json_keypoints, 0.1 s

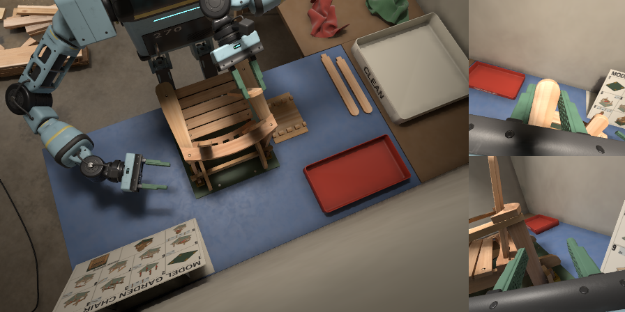R 518 -219 176, 44 89 -8, 89 -45 -3, 60. L 470 73 443, 85 13 -51, 12 -99 -6, 35. Base. Camera 782 -126 1112, -25 13 -96, 38 93 3
{"right": {"points": [464.4, -325.8, 185.1, 481.7, -200.7, 177.3, 553.5, -236.5, 174.7]}, "left": {"points": [368.1, 57.2, 504.4, 473.5, 45.8, 441.9, 467.1, 100.1, 445.1]}, "base": [0.0, 0.0, 0.000]}

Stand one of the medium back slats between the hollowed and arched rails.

{"right": {"points": [464.7, -325.7, 185.0, 482.0, -200.6, 177.2, 553.8, -236.5, 174.6]}, "left": {"points": [378.4, 27.8, 450.6, 491.7, 33.3, 409.9, 489.0, 54.4, 410.9]}, "base": [0.1, 0.0, 0.000]}
